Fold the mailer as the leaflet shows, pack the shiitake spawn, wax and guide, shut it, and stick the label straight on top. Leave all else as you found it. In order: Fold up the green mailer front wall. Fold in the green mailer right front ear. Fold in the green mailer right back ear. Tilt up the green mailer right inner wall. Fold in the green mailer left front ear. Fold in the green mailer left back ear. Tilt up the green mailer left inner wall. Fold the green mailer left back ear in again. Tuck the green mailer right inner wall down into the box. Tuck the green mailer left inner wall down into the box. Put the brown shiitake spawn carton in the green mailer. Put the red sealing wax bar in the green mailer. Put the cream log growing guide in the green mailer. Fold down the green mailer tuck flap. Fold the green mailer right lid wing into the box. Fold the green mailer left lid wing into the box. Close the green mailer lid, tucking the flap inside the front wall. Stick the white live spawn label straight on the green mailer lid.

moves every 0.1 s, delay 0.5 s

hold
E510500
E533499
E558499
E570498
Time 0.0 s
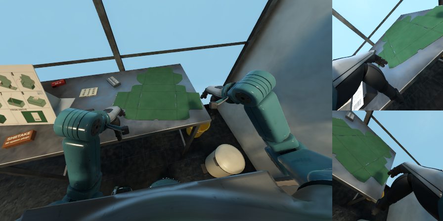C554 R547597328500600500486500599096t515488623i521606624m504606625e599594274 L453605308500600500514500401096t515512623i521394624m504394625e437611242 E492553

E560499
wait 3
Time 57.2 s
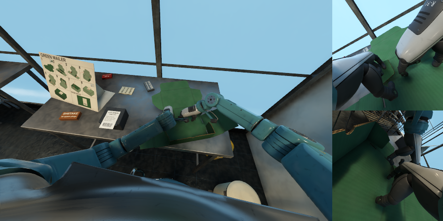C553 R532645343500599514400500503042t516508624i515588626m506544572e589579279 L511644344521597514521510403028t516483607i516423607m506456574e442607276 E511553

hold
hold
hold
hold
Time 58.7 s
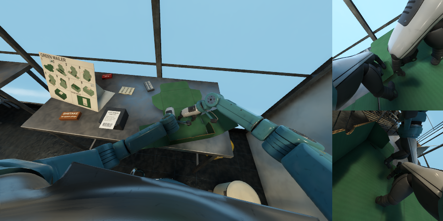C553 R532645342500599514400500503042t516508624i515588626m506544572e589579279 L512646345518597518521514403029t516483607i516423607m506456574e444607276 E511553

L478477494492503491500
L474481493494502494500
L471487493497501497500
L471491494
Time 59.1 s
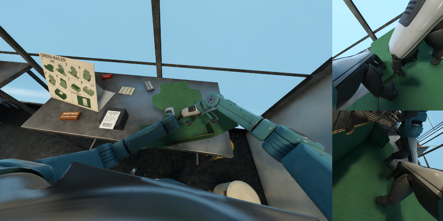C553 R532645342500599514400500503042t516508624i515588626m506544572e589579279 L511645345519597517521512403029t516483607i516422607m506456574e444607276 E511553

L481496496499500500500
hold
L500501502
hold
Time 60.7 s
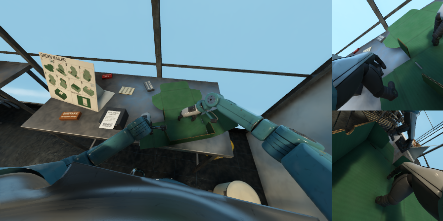C553 R532645342500599514400500503042t516508624i515588626m506544572e589579279 L477640326509599505526502403029t516483607i516422608m506456574e418607264 E511553

R500505503499511499500 L492507527500511501500
R499505502499512499500 L492507528500511500500
R500505500499512499500 L493507527500511500500e489489518
R500505500499511499500 L494507527501511501500
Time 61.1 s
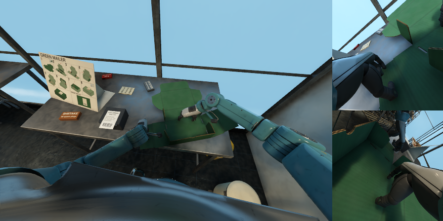C553 R532645342501599514400500504046t516506624i515590625m506544572e590579279 L473650325507600504526502404029t515483606i516422608m506456574e414607259 E511553

R499505501500511499500 L495507527501511501500
R500505502500511499500 L496507525500510500500
R501505502499507499500 L497507517500507500500
hold
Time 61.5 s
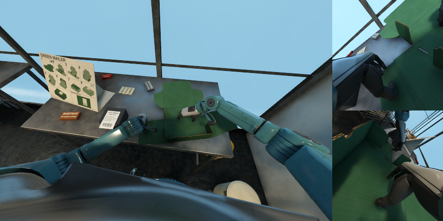C553 R532645343503599514402500520048t515504624i515590625m506544572e591580277 L471650335507600502511501401029t517483607i516422608m506456574e410603265 E511553

Lt498500501
hold
R501505500499501499500 L498505499
R502504500 L498496488502499501500
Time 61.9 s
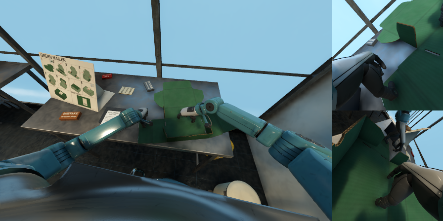C553 R531645343505599514406500534048t514504624i515590626m506544572e593581275 L469650345507600501496501400029t517483607i516422608m506456574e407599273 E511553

R502504500 L499487473503499501500
L502485459506499502500t499501500
L503492449508498503500t501500500e489505468
L503497446508497503500t501500499e492505464
L502499448508497503500e495505463
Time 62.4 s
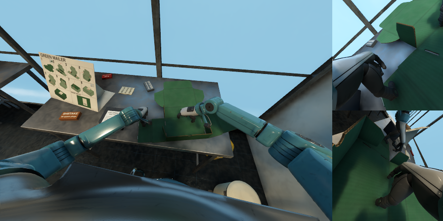C553 R531645343505599513406500534048t514504624i515590625m506544572e593581275 L469650345507600501495501400029t517483607i516422608m506456574e407598274 E511553

L501505459506497502500
L501512473504498502500
L500513492
L499510507
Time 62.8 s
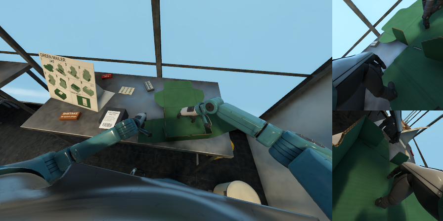C553 R531645343505599513406500535048t514504624i515590625m506544572e594581275 L469645328504600509497509400029t515483607i516422608m506456574e402599263 E511553

L496506517500503500500
L494503520500507500500
L492502522500508500500
L493503522500508500500
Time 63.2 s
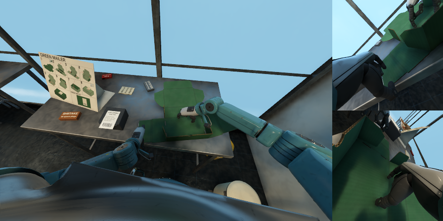C553 R531645343505599513406500535048t514504624i515590625m506544572e594581275 L470647311500598519500519402029t516483607i516422608m506456574e401601250 E511553

L494503522500508500500
L494503521500508500500
L494503521501507500500
L495503519501506500500
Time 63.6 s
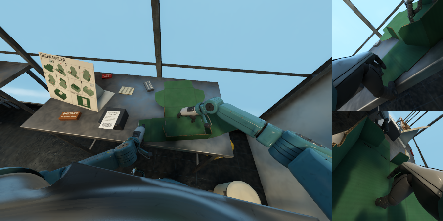C553 R531645343505599513406500535047t515505624i515590625m506544572e593581275 L469649316501598519496519402029t516483607i516422608m506456574e400600252 E511553

L496503512500504500500t499500500
L498503505500502500500
hold
hold
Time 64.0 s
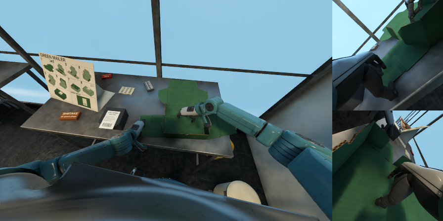C553 R531645343505599513406500535047t515505624i514591625m506544572e593581275 L466649324503598518484518403029t516483607i516422608m506456574e396596259 E511553

R509496499501491500500 L494499497506499499500e494497492
R516490501502482500500 L490496493511499498500t498500500
R517487510503483501500t500498500i501500500m500500502 L492494491512499497500
R512491519502488501500i500501500 L494494493511499497500t500501500
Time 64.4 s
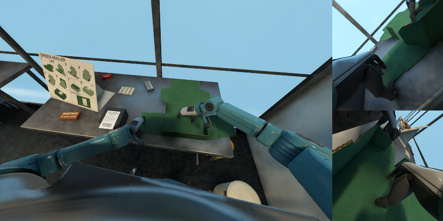C553 R531645343505599513406500535047t515505624i514591625m506544572e593581275 L465649329504598518478518404029t517483607i516422608m506456574e394594262 E511553

R508497528501494500500 L496496497510500498500t501500500
R505504530500498500500 L499498499508500499500
R503511522 L500500501505500499500
R502516512
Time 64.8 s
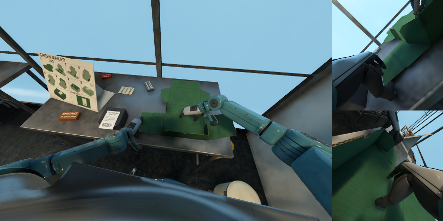C553 R535643343503599516402500520047t515504624i515590626m506544572e595579275 L463648327506596528480528406029t515483607i516422608m506456574e392592258 E511553

R501513505 L501501502501500500500
R501507501 L501501504
R502507500t499502500 L502501511
Rt499503500 L502500518
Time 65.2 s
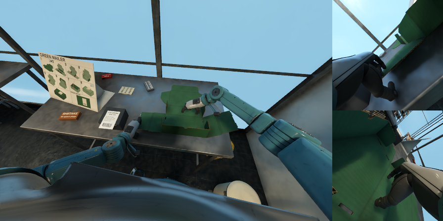C553 R538642355500599517401498512049t515503624i515591626m506544574e587577281 L462646326509591540481541411029t516483607i516422608m506456574e391593251 E511553

R502501498t498503500 L502498518
R502495495 L502496514
R497489488499499501500t498503501i500499500e521498493 L502494508
R493487480498499500500t500501500e524497491 L500494502
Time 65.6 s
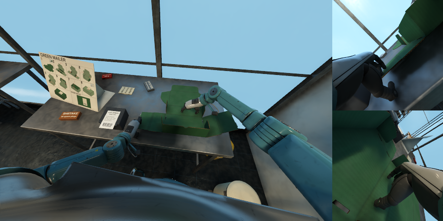C553 R538645357501598517401499512051t516501624i515591626m506544574e580576285 L462646328509591542481542411029t516483607i516422608m506456574e392593251 E511553

R489489474497500500500t500499500 L499496500
R487493471496500500500t501499500 L500498500
R487495469496500500500 L500498500
R487495469496500500500 L500498500
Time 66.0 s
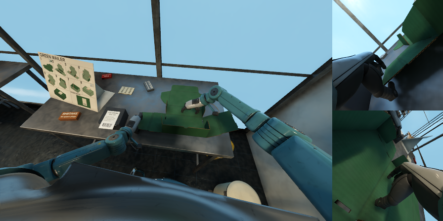C553 R538644355501599517401499512049t515503624i515591626m506544574e582577283 L463645334509591541481542411029t516483607i516422608m506456574e393594255 E511553

R486495469495500500500 L500498500
R486496471495500500500 L500498500
R489501476 L500497500
R492508482498500501500e504502495 L501496499
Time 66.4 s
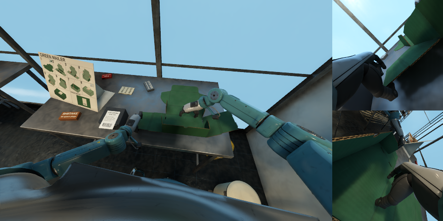C553 R533639344502599513401500511049t515503624i515591625m506544574e592576279 L463643335509591541481542411029t516483607i516422608m506456574e393594256 E511553

R496515488 L503495499499501500500
R499520493499500500500 L504493499
R500521495 L505490499499502500500
R500518496 L507486498499504500500
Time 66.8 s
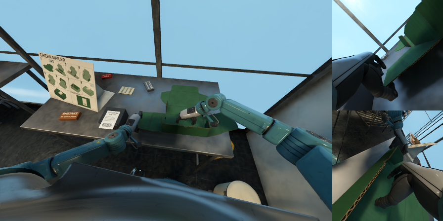C553 R528638331502600507401501512049t515503624i515591625m506544574e597577275 L463642335509591541481542411029t516483607i516422608m506456574e393593256 E511553

R500512497 L514476497500509500500e493490514
Ri501501500 L521469497501513500500e491486520
R502512498 L527468497498519501500e492482526
Ri502502500 L531470496495524502500e495480532
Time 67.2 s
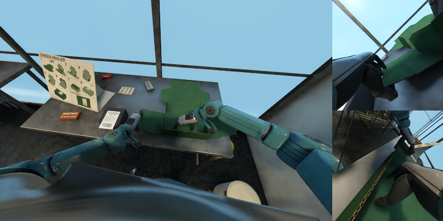C553 R526644326501600505401501512049t515503625i515591625m506544574e597579273 L464640334509591540480541411029t516484607i516422608m506456574e392593257 E511553

Ri502503500 L535474495494527503500t501500500e499479538
L538479494494529504500
Rt501502500 L541484493494530504500
L539489493495527504500t502499499
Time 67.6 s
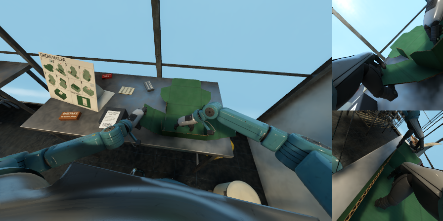C553 R526645326500600506401500512049t514502624i514589625m506544574e597581273 L471629333515591539467541415029t515484607i516422608m506456574e390589262 E511553

Ri502503500 L520495496
L497501501500498499500t503499499
R501512497i502503501 L476507505502483496500m501500500
L464513508503474495500t502499499
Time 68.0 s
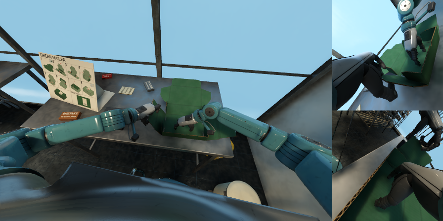C553 R526645326500600506401500512049t515502624i515589625m506544574e597581273 L487619330522595524433532433030t515484607i516422608m506456574e390581278 E511553

Rt501502501i502504501 L461518508503471496500
L462521505503472497500m500501500
L469519491501476499500e495512469
L477514479498481501500e497509475
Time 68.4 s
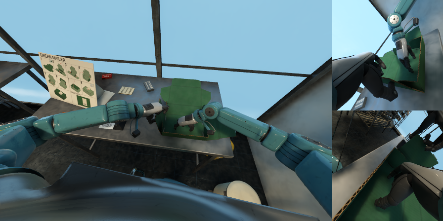C553 R526645326501600506401500512049t515502624i515590625m506544574e597581273 L492617328523595519425530442029t516484607i516422608m506456574e393578286 E511553

Ri501505499 L487507483498489501500t501501500
L495503494
Rt501502500 Lt499501500
Ri502505499
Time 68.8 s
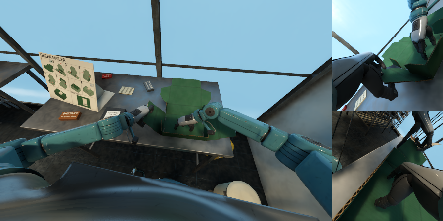C553 R526645326500600506401499512049t515503625i515589626m506544574e597581273 L476624331518593531454536419028t516483606i516422608m507456575e388583271 E511553

hold
hold
hold
Ri501505500 L499500501
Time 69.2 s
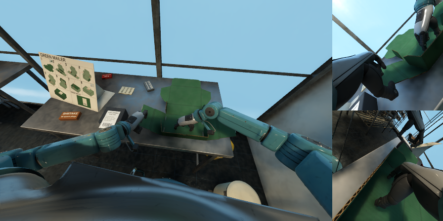C553 R526645326500600506401500512049t515503625i515590626m506544574e597581273 L471627325513594532465534413028t517483607i516422608m507457574e387586264 E511553

hold
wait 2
Le502504495
Le505510487
Le509514482
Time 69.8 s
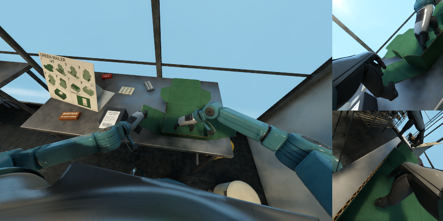C553 R526645326501600506401500512049t515503624i515591625m506544574e597580273 L471627325513594532465534413029t516483607i516422608m507457574e387586264 E511553

Le510516479
L500500501e512516479
Le509511485
hold
hold
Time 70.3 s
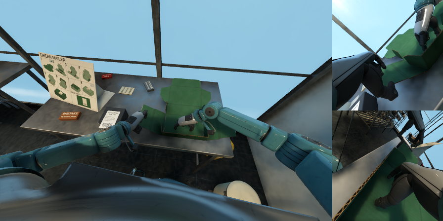C553 R526645326501600506401500512049t515503624i515591625m506544574e597580273 L471627325513594532465534413029t516483607i516422608m507457574e388587261 E511553

hold
L506485505494511497500
Rt501501500 L512471510489522494500
Rt501501500i502505500 L517473519492526496500
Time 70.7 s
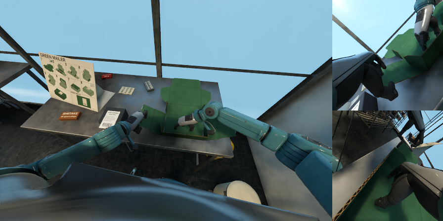C553 R526645326501600506401500512049t515503624i515591625m506544574e597580273 L471627325513594531465534413029t516483607i516422608m507457574e392593253 E511553

L522484527497526498500
L527495537503526501500
Ri501503500 L530502544508525503500
Ri501502500 L531506547511525503500
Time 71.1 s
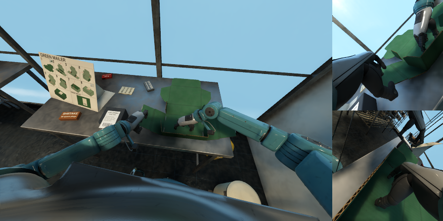C553 R526645326501600506401500512049t515503624i515591625m506544574e597581273 L472625325516595528460532414029t516483607i516422608m507457574e390591257 E511553

Ri500501500 L531507547512525504500
Rt502502500i500499500 L531507548512525504500
L531507548511524504500
Rt503503501i500498501 L530508545511522504500
